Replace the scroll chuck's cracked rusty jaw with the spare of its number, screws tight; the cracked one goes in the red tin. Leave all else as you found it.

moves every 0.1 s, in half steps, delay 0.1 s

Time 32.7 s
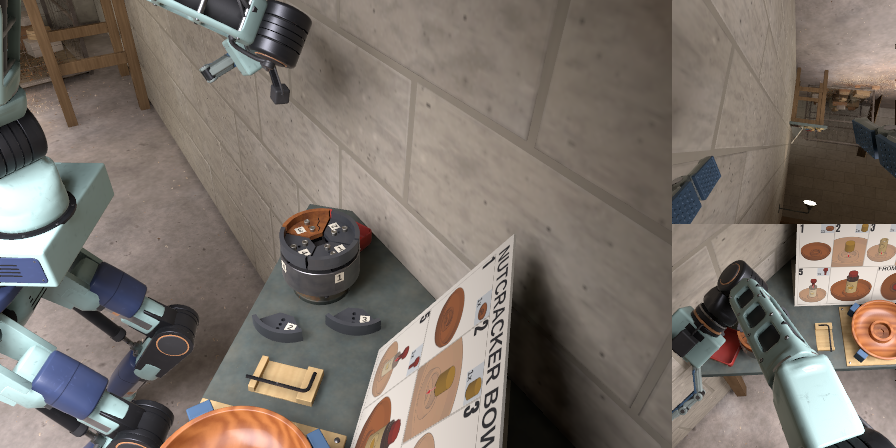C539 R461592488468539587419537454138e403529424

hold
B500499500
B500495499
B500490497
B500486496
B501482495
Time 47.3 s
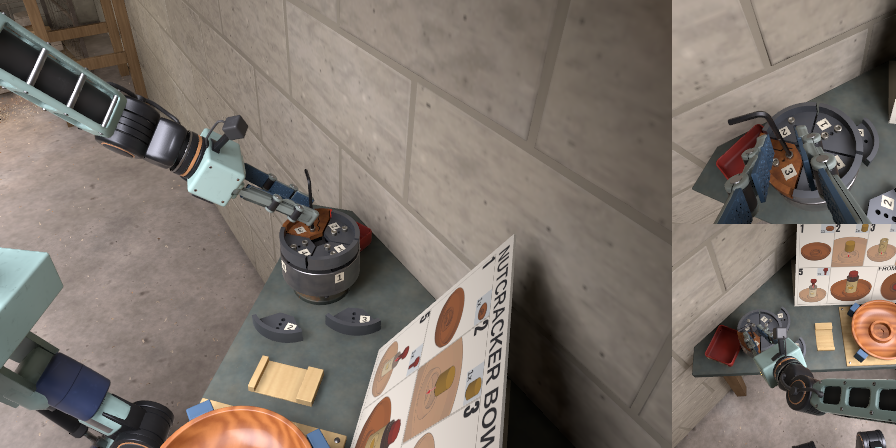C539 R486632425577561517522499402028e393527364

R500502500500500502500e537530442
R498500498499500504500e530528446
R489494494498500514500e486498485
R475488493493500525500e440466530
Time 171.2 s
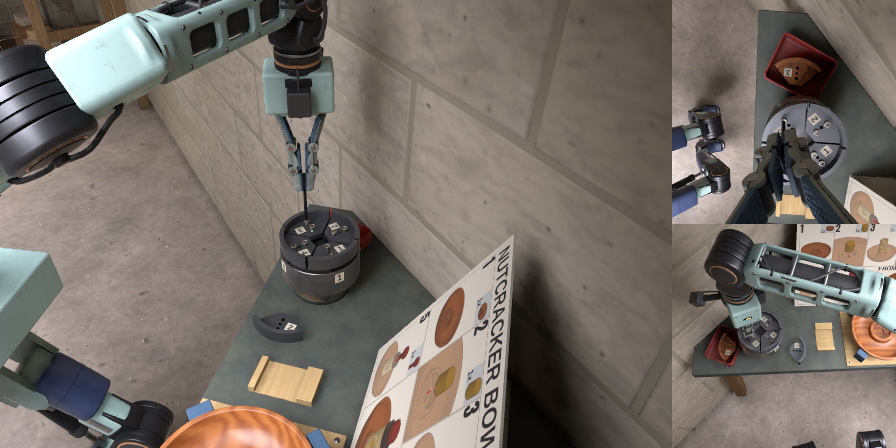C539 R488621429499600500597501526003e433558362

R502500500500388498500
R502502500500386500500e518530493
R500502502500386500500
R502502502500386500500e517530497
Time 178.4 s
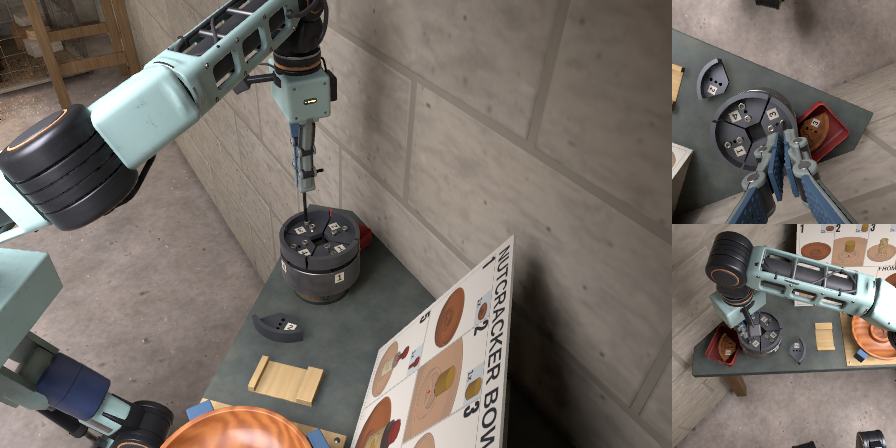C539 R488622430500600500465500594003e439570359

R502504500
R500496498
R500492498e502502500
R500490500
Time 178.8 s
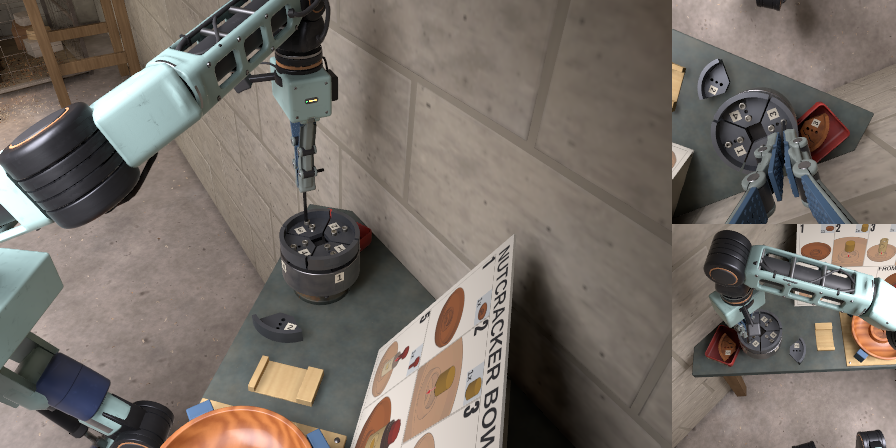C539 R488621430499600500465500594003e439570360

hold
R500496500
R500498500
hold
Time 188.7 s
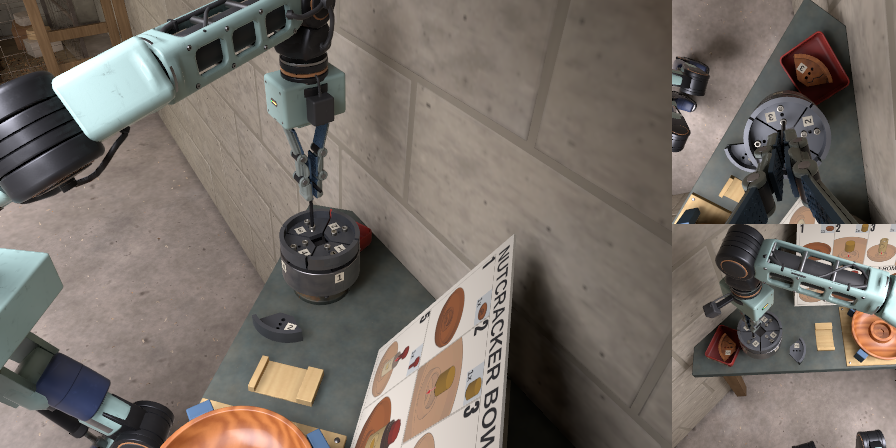C539 R491622425500600500595500532003e432559359

R498502502500610500500e486476510
R500502502500610500500
R500502502502608500500
R500502502502608500500e483476513
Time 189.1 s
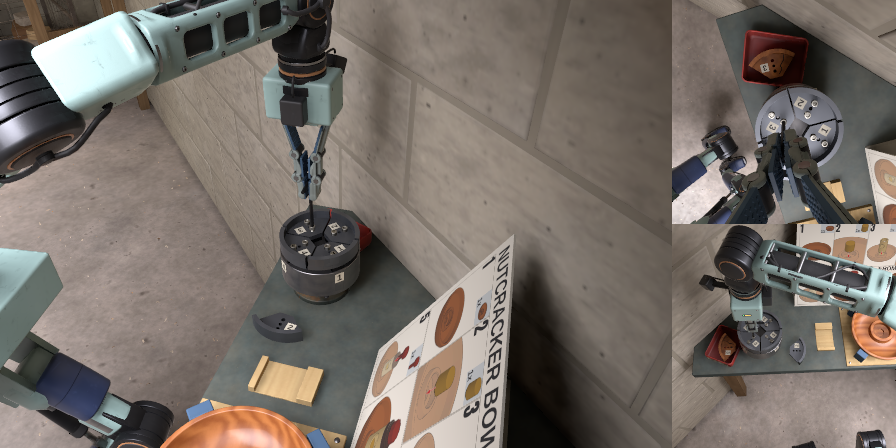C539 R490622425500600500587500451003e429553362

R499502504500610500500
R499502504500610500500e484478520
R501502504500610500500
R502502502500608500500
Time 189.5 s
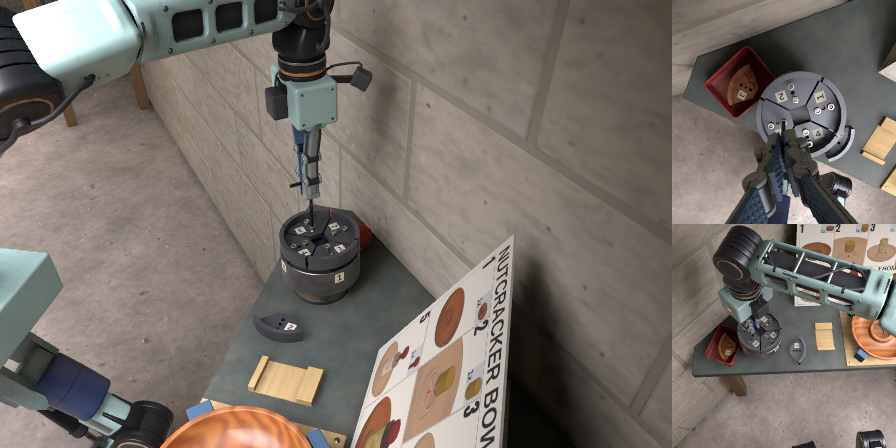C539 R490622425500600500522500403003e425548367

R502502502500608500500e483478517
R502504502500610498500
R502504502500610498500e484482520
R502504502500610500500
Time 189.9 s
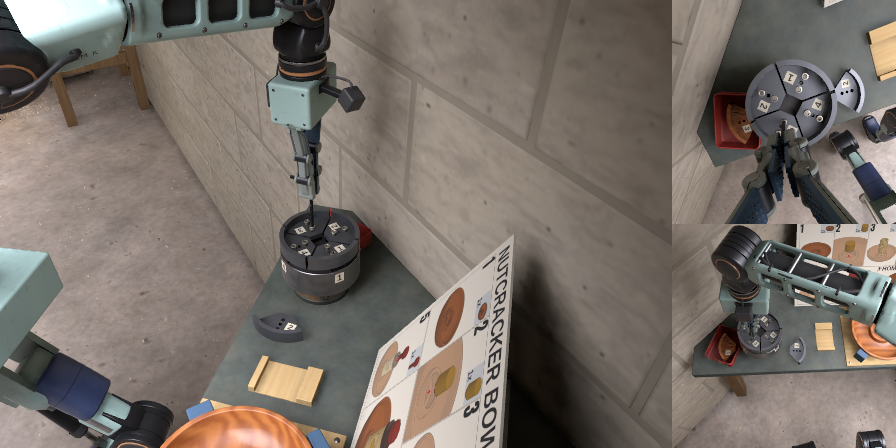C539 R490622426500600500443500418003e422544371

R502504500500608500500
R502504500500608500500e486486520
R502504500500610500500
R502502500500602500500
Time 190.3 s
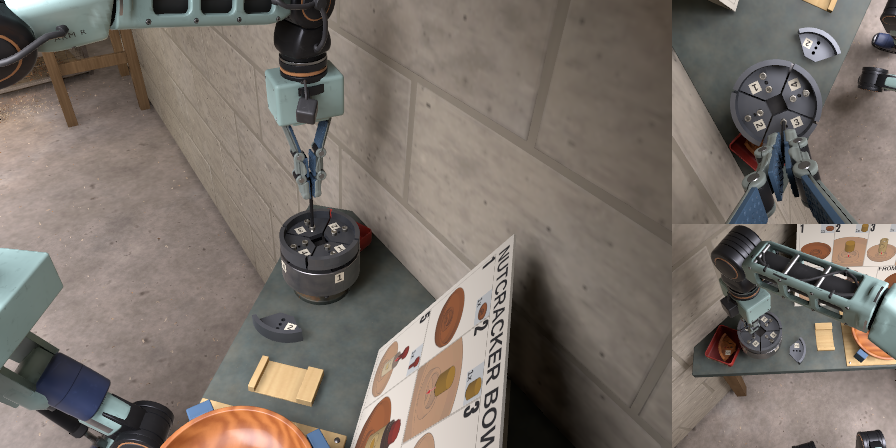C539 R490622426500600500403500476003e419541375

R502494500500558500500
R500488502498504500500
R500486502500448498500e504506487
R498494500500406498500e511510475
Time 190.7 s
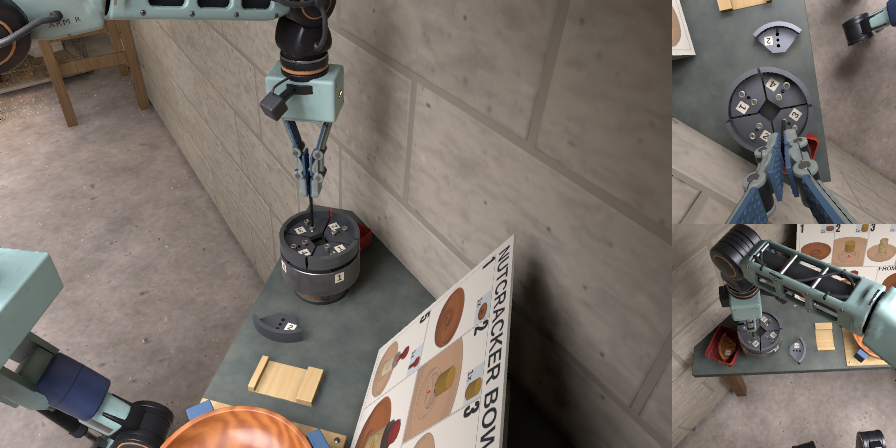C539 R491621426500600500402500519003e418540378

R499500496500390500500
R498500500500386500500
R498502500500386500500e518518477
R500502498498386500500
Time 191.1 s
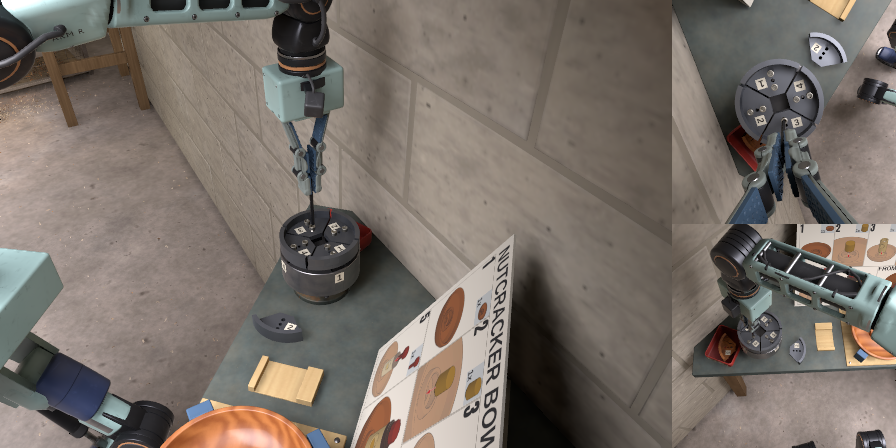C539 R490620426500600500423500436003e421543372

R500500498498388500500e518520477
R498498500500388500500
R500500498500386500500
R500502498500386500500e520526477
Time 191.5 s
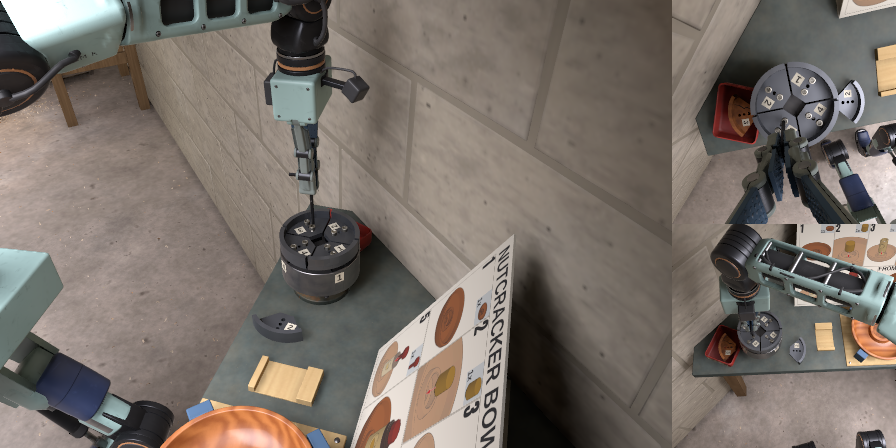C539 R490620426500600500499500400003e424547367

R500502498498388500500
R500500498498386500500
R500500500500384500500e522528482
R502500498500386500500
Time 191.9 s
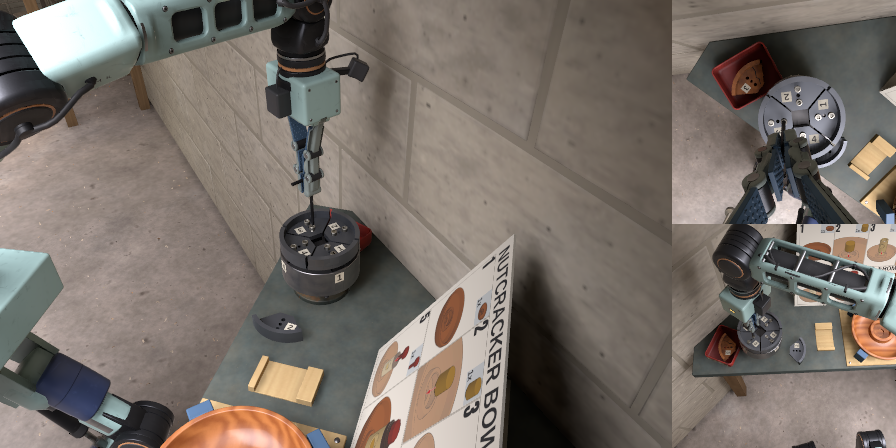C539 R490620425500600500575500434003e428552362

R502502498500386500500e521530485
R502500500498384500500
R502500498498386500500e520530489
R502500502500386500500
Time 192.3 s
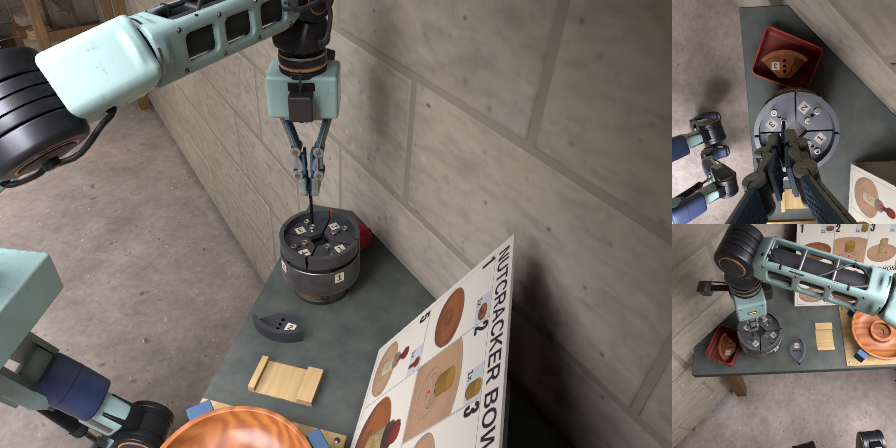C539 R491620425500600500599500514003e433559359

R502502500500384500500
R500500502500386500500e515528495
R502500502500388500500
R502500502500388500500e516528499
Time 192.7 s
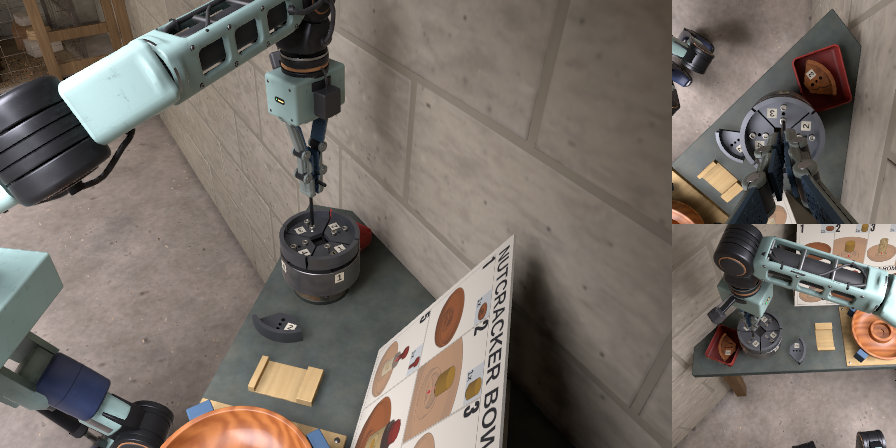C539 R491620425500600500562500579003e435563358

R500500502498384500500
R500502502500392498500e513524496
R500502502500426500500
R500504500500462500500
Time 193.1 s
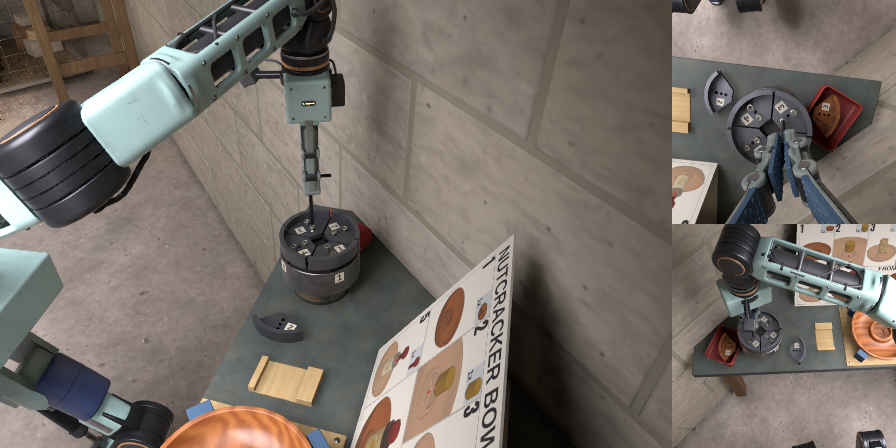C539 R491620426500600500476500597003e439570358

R500504500500486500500
R500504498
R500508500500500500500
R500510500
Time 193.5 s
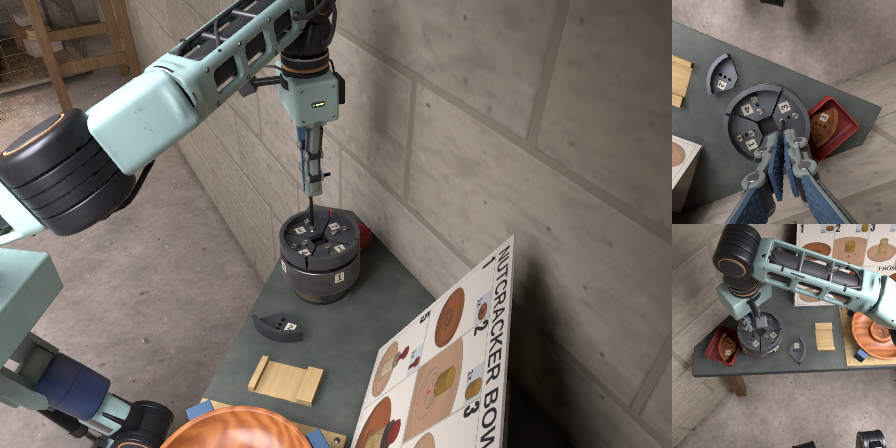C539 R491621426500600500466500594003e439570357

hold
R500504500
hold
hold
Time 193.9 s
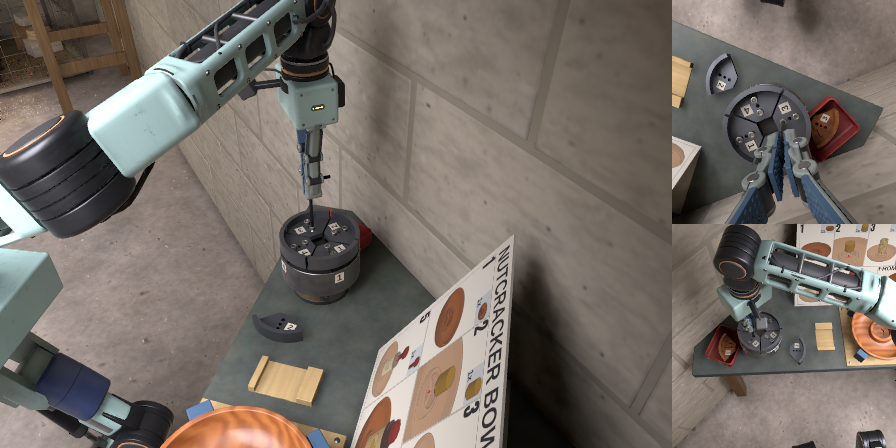C539 R491622426500600500465500594003e439570357

R502504500500548500500e498496500
R502504498500598500500
R500504498500618500500e487478502
R500504498500618500500
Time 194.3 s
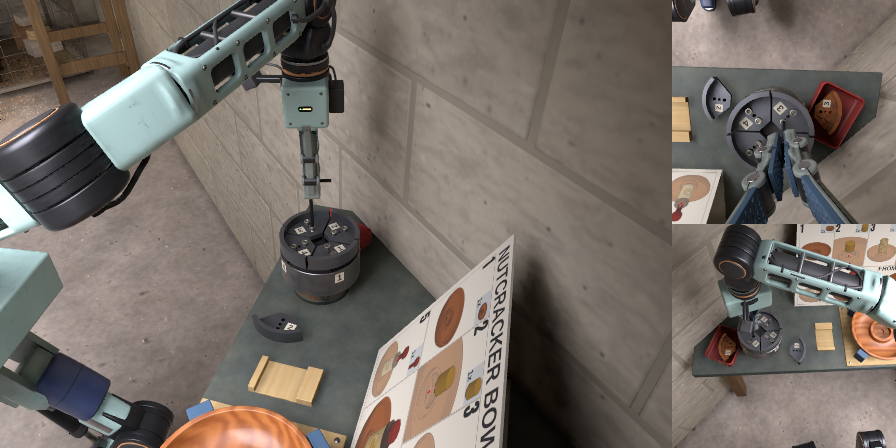C539 R491622425500600500522500598003e437567357

R500504500500620500500
R500504500500618500500e485474503
R498504500500618500500
R498504500500618500500e485474505
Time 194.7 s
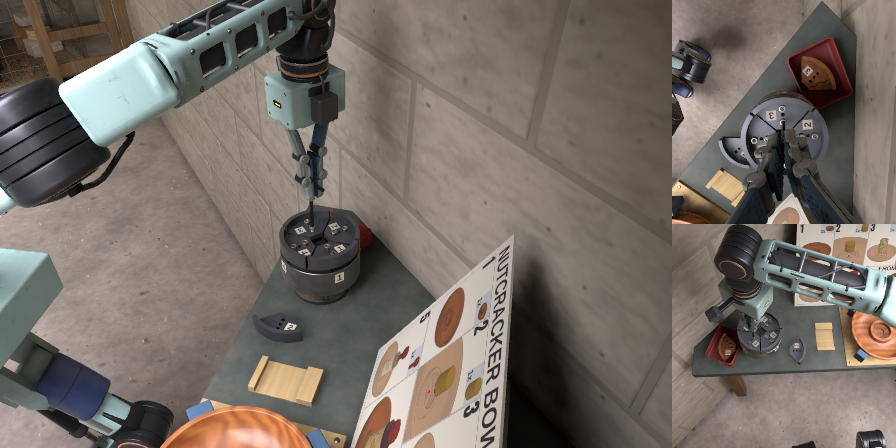C539 R491622425500600500584500554003e435563358

R498504502500618500500
R500504502500620500500
R500504502500620500500e481472513
R499504504500618500500
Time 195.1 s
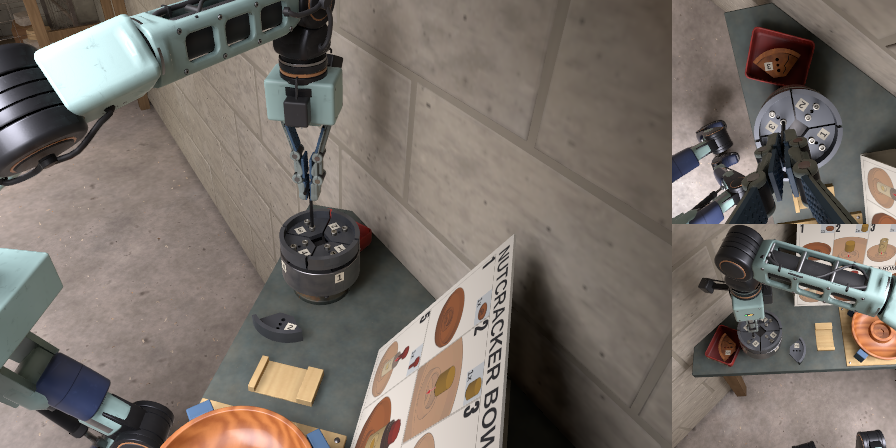C539 R490622425500600500591500458003e430555361

R499504504500618500500e481474515
R499504504500618500500
R499504504500616498500
R501504504500616498500e481476517
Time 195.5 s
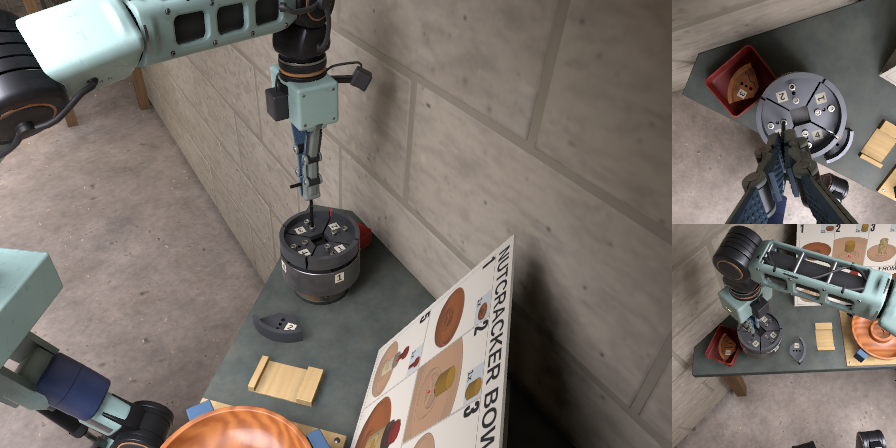C539 R490622425500600500524500403003e426548366

R501504504502616500500
R504504503502618500500
R502504502500616498500e482480523
R502504502500616498500
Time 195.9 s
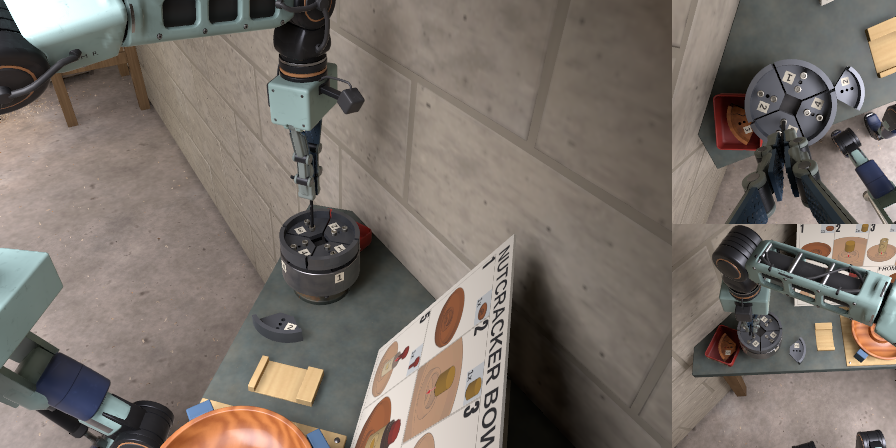C539 R490622426499600500450500413003e423545369

R504504503500618500500
R504504503500616500500e488486524
R502504502500618500500
R502502500500608498500
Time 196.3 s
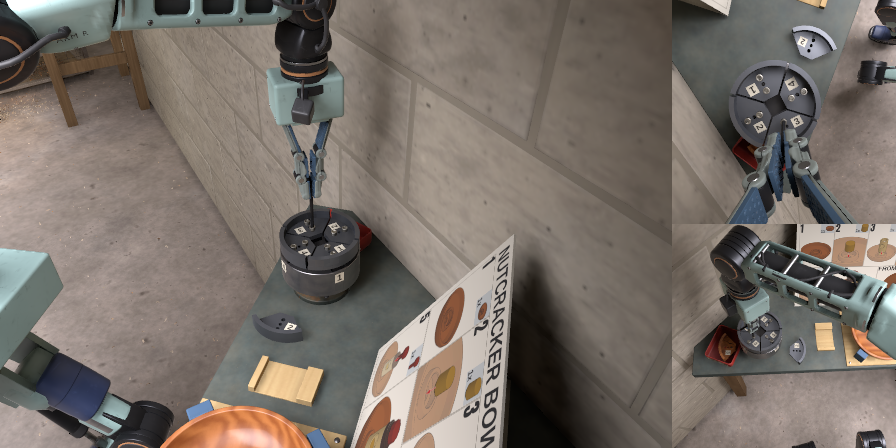C539 R490622426499600500401499484003e420542375

R502496502500564500500
R502488502498506500500
R500488502500448498500e505504485
R498494500500406498500e511508474
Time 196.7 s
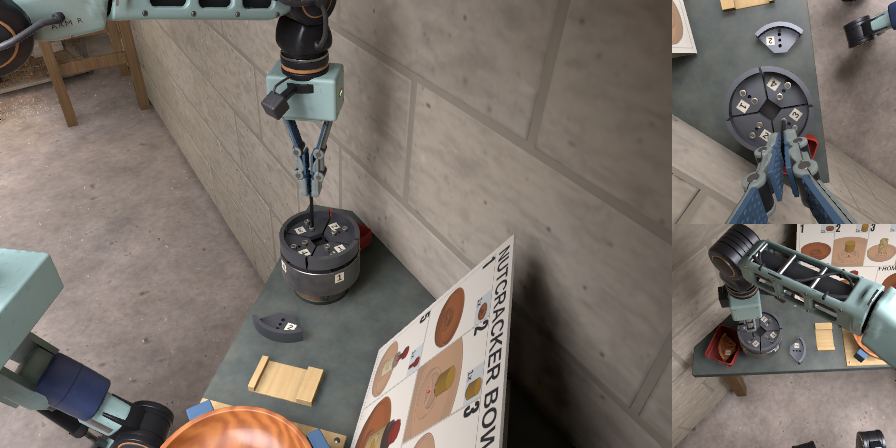C539 R491621426500600500400500506003e418540377

R498500498500388500500
R498500500500386500500
R498500500500386500500e516518477
R498500498500386500500
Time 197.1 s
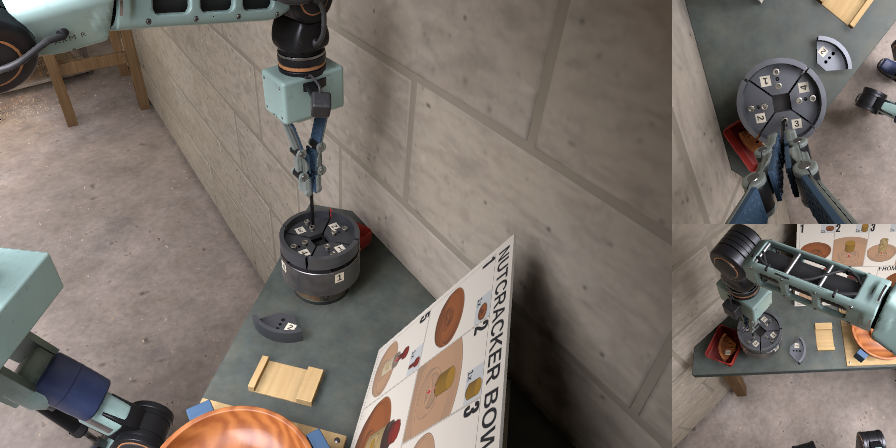C539 R490621426501600500423500436003e420542373

R500502498500386502500
R498500498498386500500e520522477
R500500498498386500500
R500500498500386500500
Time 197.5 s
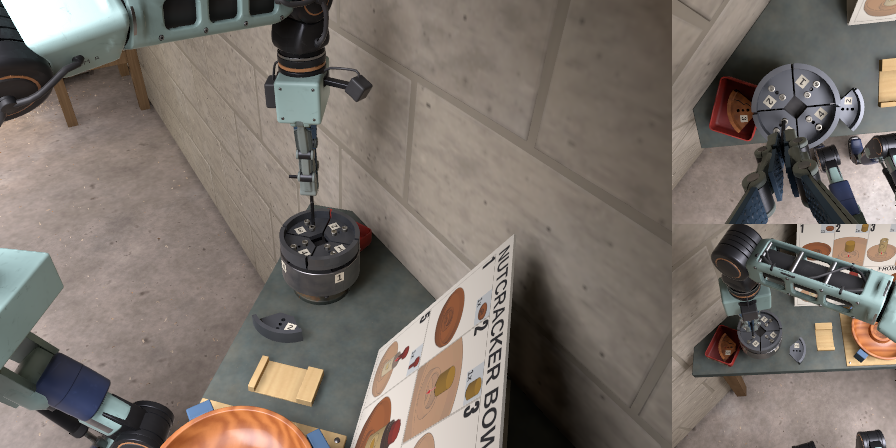C539 R490621426500600500499500400003e424546368

R500502498500386500500e520526479
R500502498500386500500
R502500498500388500500
R502500500498388500500e521528485
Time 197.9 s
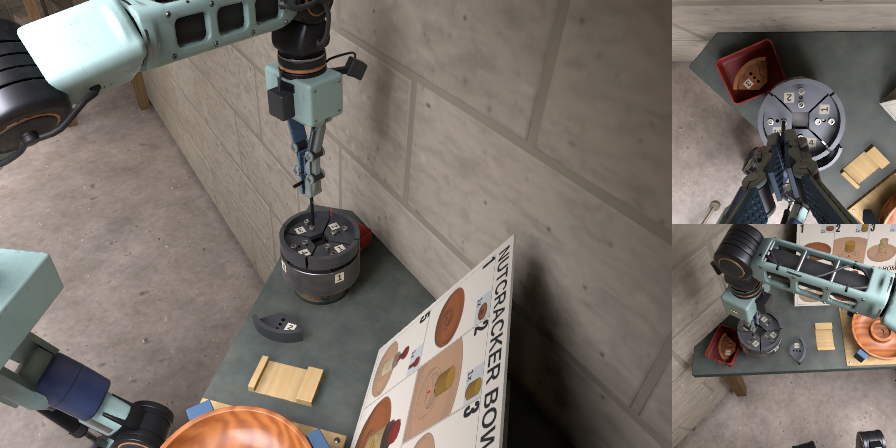C539 R490621425500600500582500442003e428553362

R502500500498386500500
R502502498500388500500
R502500500500386500500e518530489
R502500500500386500500
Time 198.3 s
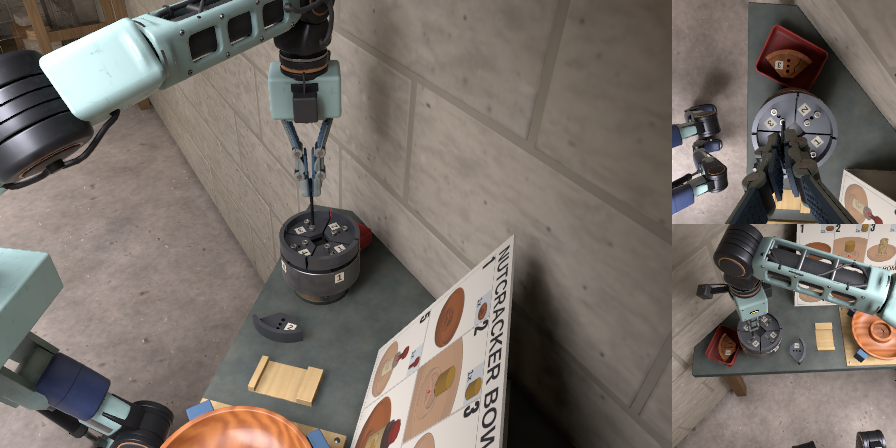C539 R491621425500600500597500524003e433559359

R502500500500386500500e518530491
R500500502500384500500
R500502502500384500500e515528497
R501500504500386500500
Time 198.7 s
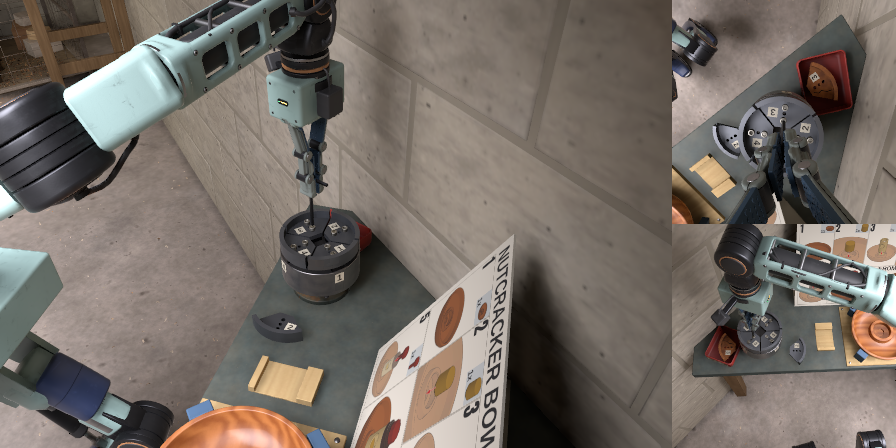C539 R491621425500600500544500590003e436565358

R502500502498386498500e514526499
R500500502500392498500
R500502500500426500500
R500504500500462500500
